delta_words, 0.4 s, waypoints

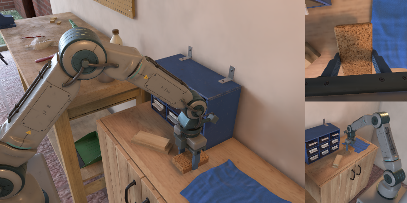R 111 661 666, 1 100 0, 52 0 -86, 62. Camera 716, -1 54 84, 100 1 0

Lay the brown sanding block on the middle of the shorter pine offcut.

R left 36 up 31 away 39 cw 18 close 10
